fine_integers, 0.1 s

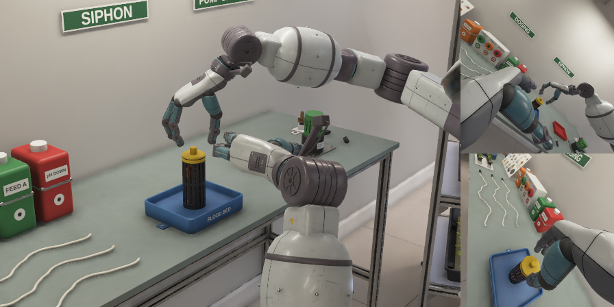R 821 -332 202, 1 0 -100, 92 38 1, 58, tips 21 15 153, 30 92 154, 6 96 154. L 589 -80 298, 8 -97 -23, -100 -8 -5, 119, tips 21 14 152, 30 -130 154, 6 -130 154. Base. Camera 315 1092 747, 26 -90 -36, -96 -28 0
82077,-33150,20230,17418,26069,57,5836,2114,1514,15292,2983,9184,15450,588,9596,15361,58875,-7970,29820,14243,-13700,11779,11900,2137,1351,15194,2993,-12958,15360,578,-13009,15449,0,0,0

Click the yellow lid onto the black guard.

79670,-35147,23709,17421,26073,74,6452,2124,1347,15287,2988,9833,15444,606,9799,15404,58830,-7965,29897,14244,-13707,11786,11900,2134,1348,15195,2992,-12955,15362,578,-13005,15450,-2,7,3
